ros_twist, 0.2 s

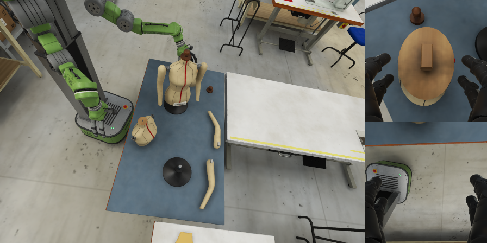R 385 -373 205, 5 2 -100, 20 -98 -1, 126, tips 18 -74 147, 18 74 147, -18 74 147, -18 -74 147. L 651 277 124, 59 -23 -77, -36 -93 0, 106, tips 18 61 147, 18 -61 147, -18 -61 147, -18 61 147. Base. Camera 771 -690 1049, -2 49 -87, 94 31 15

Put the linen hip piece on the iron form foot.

right_twist: {linear: {x: 0.000, y: 0.000, z: 0.000}, angular: {x: 0.00, y: 0.00, z: 0.00}}
right_gripper: {position: 0.126}
right_thumb: {thumb_x: 0.000, thumb_y: 0.000, thumb_z: 0.000}
right_index: {index_x: 0.000, index_y: 0.000, index_z: 0.000}
right_middle: {middle_x: 0.000, middle_y: 0.000, middle_z: 0.000}
right_ring: {ring_x: 0.000, ring_y: 0.000, ring_z: 0.000}
left_twist: {linear: {x: 0.044, y: -0.019, z: -0.058}, angular: {x: 0.00, y: 0.00, z: 0.00}}
left_gripper: {position: 0.091}
left_thumb: {thumb_x: 0.000, thumb_y: -0.014, thumb_z: 0.000}
left_index: {index_x: 0.000, index_y: 0.039, index_z: 0.000}
left_middle: {middle_x: 0.000, middle_y: 0.039, middle_z: 0.000}
left_ring: {ring_x: 0.000, ring_y: -0.039, ring_z: 0.000}
cmd_vel: {linear: {x: 0.000, y: 0.000}, angular: {z: 0.00}}
